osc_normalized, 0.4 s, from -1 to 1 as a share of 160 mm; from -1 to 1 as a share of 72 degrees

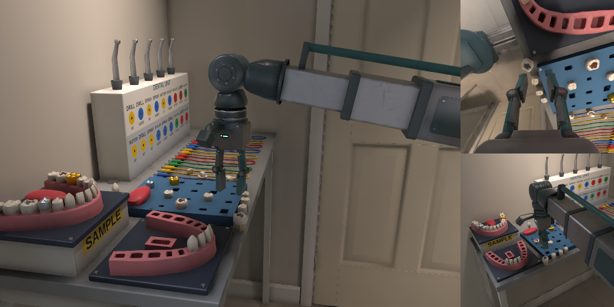R 683 -39 948, 0 1 -100, 97 -26 0, 34. Base. Camera 538 674 1241, 19 -94 -30, -98 -20 -1

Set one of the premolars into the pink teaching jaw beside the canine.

[-0.069, -0.288, -0.190, -0.002, -0.002, 0.111, 0.30, 0.000, 0.000, 0.000]
